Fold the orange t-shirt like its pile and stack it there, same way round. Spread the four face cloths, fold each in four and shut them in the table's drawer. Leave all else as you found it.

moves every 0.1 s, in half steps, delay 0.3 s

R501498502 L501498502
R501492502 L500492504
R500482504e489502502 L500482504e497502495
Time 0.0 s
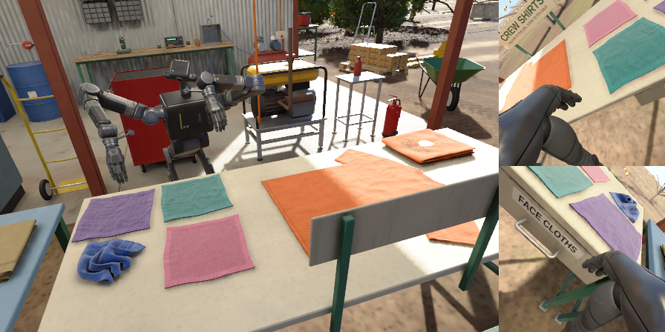C529 R337676568500600500542500409096t515488623i521606624m504606625r487607622l472604602e284595647 L450631596500600500458500591096t515512623i521394624m504394625r487393622l472396602e505601661

R500468504497500499500e481498504 L500468507497500499500e494496494
R500456504e478490501 L500456507e492486498
R500450504e478484499 L500450507e489476502
R499442503e479480500 L500442504e487472501
R501442502e481480499 L501444502e486470504
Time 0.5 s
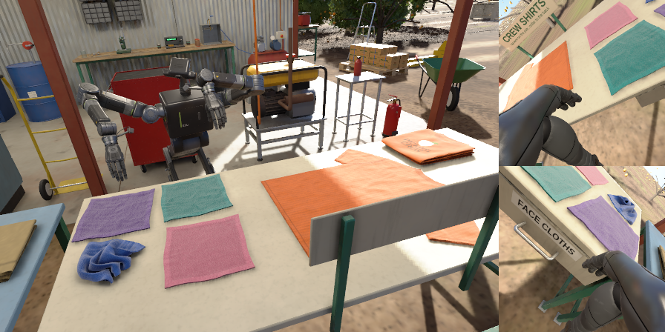C529 R337671568501600499542499409096t515488623i521606624m504606625r487607622l472604602e281594648 L450626597501600499458501591096t515512623i521394624m504394625r487393622l472396602e504600660

R501448502e483482498 L501450502e487468505
R501458502e484482496 L501458502e491468508
R501454502e486482496 L501454502e491466508
R501454502e487482498 L501454502e490466506
R501458502e489484497 L502462503e491470508
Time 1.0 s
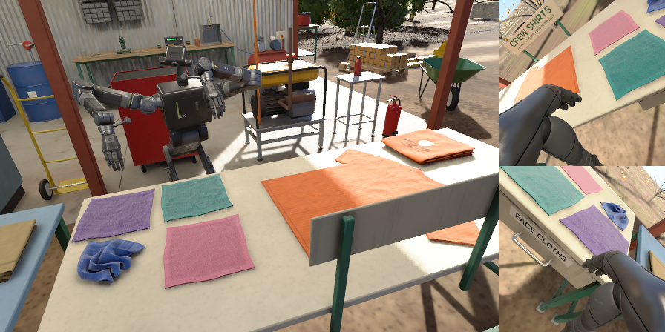C529 R337659568500600499542499409096t515488623i521606624m504606625r487607622l472604602e278590648 L450614597501600499458501591096t515512623i521394624m504394625r487393622l472396602e502594661

R501458502e489484497 L503460501e491470505
R502458503e489484497 L501458502e490468506
R501454502e489484497 L501454502e490464506
R501452502e491484496 L502454503e490464506
R503450501e492486498 L503454501e489464504
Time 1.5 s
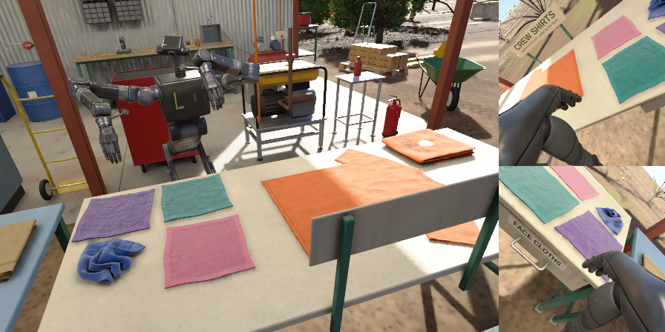C529 R337649568500600499542499409096t515488623i521606624m504606625r487607622l472604602e275586648 L450604597501600500458501591096t515512623i521394624m504394625r487393622l472396602e499586663

R504456502e494488497 L503458501e490470503
R501460502e494488497 L501462502e489472502
R501456502e494486497 L501456502e489468502
R501452502e495486496 L503454501e488466500
R503452501e497488495 L503452501e488468500
